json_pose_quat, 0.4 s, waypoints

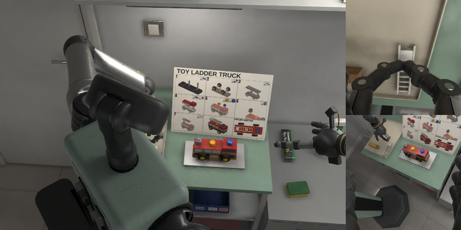R 549 -107 511, -9 78 -61, 97 -8 -24, 126, tips 0 -75 145, 23 74 147, 0 74 147, -23 74 147. L 339 423 67, 0 0 -100, 80 -60 0, 0, tips 0 8 144, 23 -85 142, 0 -7 146, -23 -84 142. Base. Camera -109 -486 1443, 34 54 -77, 83 -56 -3
{"right": {"position": [0.549, -0.107, 0.511], "rotation": [0.368, -0.695, -0.570, -0.239], "gripper": 0.126, "thumb": [0.000, -0.075, 0.145], "index": [0.023, 0.074, 0.147], "middle": [0.000, 0.074, 0.147], "ring": [-0.023, 0.074, 0.147]}, "left": {"position": [0.339, 0.423, 0.067], "rotation": [0.001, -0.893, -0.450, 0.002], "gripper": 0.000, "thumb": [0.000, 0.008, 0.144], "index": [0.023, -0.085, 0.142], "middle": [0.000, -0.007, 0.146], "ring": [-0.023, -0.084, 0.142]}, "base": [0.000, 0.000, 0.000]}

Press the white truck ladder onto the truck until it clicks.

{"right": {"rotation": [0.368, -0.694, -0.570, -0.240]}, "left": {"position": [0.339, 0.422, 0.061], "rotation": [0.000, -0.891, -0.454, 0.002], "gripper": 0.041, "thumb": [0.000, 0.030, 0.145], "index": [0.023, -0.102, 0.130], "middle": [0.000, -0.028, 0.147], "ring": [-0.023, -0.101, 0.131]}}
